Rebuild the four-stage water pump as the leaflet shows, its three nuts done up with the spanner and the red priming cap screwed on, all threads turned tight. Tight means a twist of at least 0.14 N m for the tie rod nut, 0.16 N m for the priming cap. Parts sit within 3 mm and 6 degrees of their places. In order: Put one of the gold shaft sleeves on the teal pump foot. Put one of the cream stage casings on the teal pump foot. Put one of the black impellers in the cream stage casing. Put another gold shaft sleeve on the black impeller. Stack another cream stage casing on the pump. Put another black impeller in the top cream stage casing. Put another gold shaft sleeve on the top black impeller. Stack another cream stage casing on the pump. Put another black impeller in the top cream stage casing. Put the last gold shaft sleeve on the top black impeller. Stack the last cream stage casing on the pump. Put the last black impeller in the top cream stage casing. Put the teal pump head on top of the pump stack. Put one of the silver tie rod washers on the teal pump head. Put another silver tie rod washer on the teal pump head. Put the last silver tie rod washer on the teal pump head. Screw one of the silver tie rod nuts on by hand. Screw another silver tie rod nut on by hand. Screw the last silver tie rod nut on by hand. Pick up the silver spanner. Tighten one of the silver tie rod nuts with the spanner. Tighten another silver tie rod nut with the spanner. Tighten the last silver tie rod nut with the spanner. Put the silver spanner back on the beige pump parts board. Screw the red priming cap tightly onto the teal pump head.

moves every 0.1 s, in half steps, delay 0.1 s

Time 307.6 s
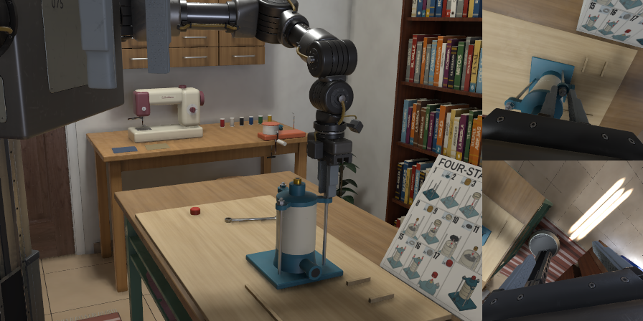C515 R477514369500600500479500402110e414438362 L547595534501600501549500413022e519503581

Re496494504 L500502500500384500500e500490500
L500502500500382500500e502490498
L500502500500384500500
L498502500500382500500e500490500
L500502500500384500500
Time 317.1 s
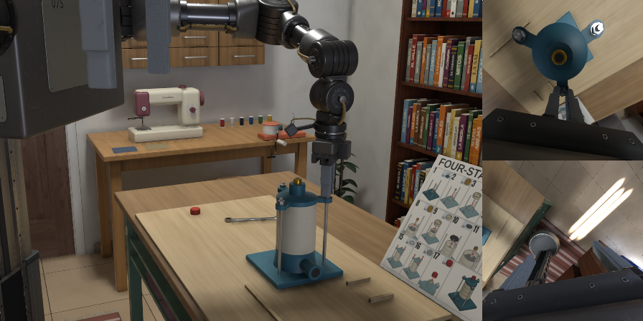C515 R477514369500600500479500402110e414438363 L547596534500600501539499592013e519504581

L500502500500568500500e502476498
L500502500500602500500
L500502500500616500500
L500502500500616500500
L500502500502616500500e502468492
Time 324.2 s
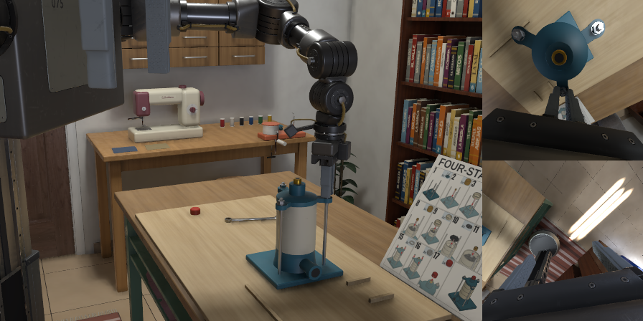C515 R477514369500600500479500402110e414438362 L547596534501600501539499592013e519503581

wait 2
L500502500500524500500
L500502500500568500500
L500502500500602502500
L500502500500614502500e502468494
L500502500500616500500
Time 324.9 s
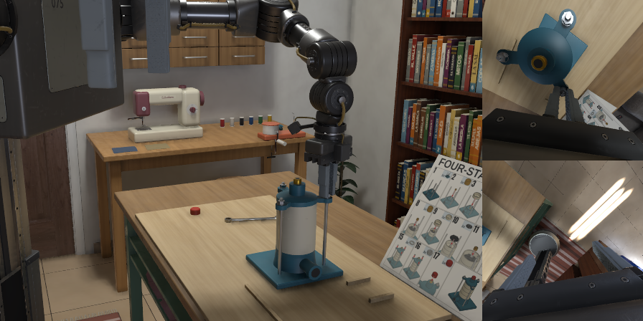C515 R477514370500600500479500402110e414438362 L547596534500600500578500563013e519502580

L500502500502616500500
L500502500502618500500
L500502500502618500500e500466490
L500502500500616500500
L500502500500616500500
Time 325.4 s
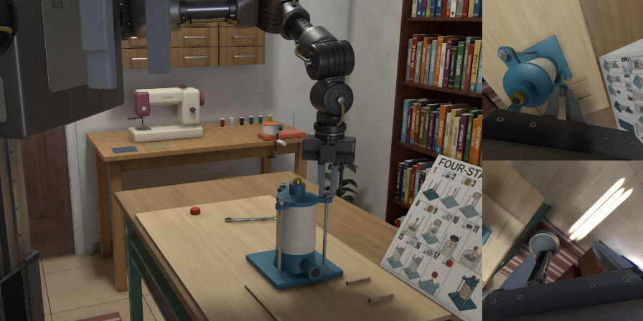C515 R477514370500600500479500402110e414438362 L547596534501600501595499467013e520496578

L500502500500616500500e500490496
L500502500502618500500
L498502500502616500500e500498500
L498502500502616500500
L498502500500616502500e498496508
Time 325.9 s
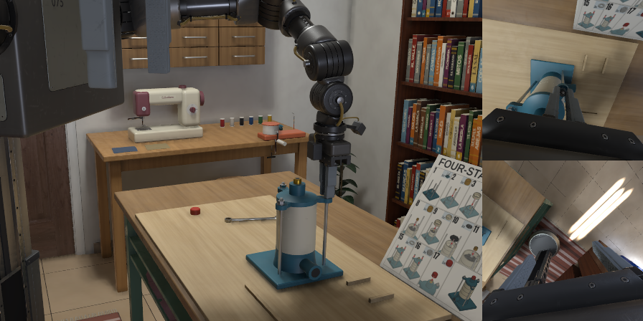C515 R477514369500600500479500402110e414438362 L547596533501600501513501401013e520494576

L498502500500616502500
L498502500500614502500e498494506
L498502500502616500500
L500502500502618500500e500500502
L500502500500618500500
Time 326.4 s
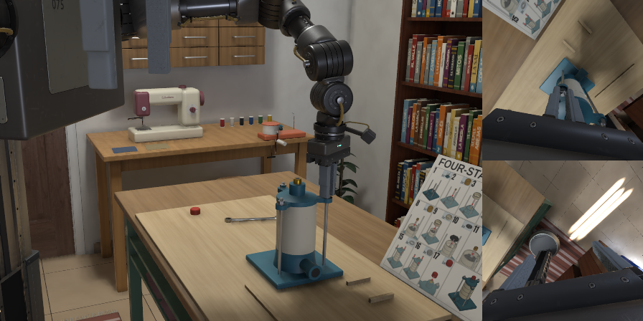C515 R477514370500600500479500402110e414439362 L547596533501600501430501429013e520493576

L500502500500614502500e498496508
L500502502500616502500
L500502502502618502500e500500502
L500502502502618500500
L500502502500616500500
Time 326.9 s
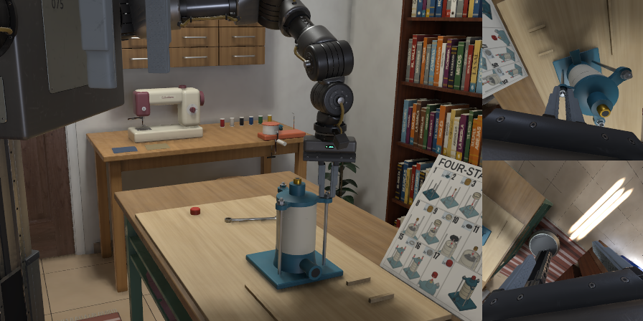C515 R477514369500600500479500402110e414438362 L547596533500600501402500521013e520493576

L500502500500616500500
L500502502500592500500
L500502502500550500500
hold
hold
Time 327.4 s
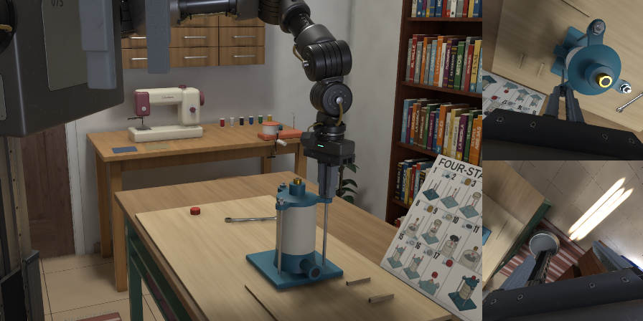C515 R477514369500600500479500402110e414438362 L547596533501600500441501580013e520491575

hold
hold
L500502502502500500509
hold
hold
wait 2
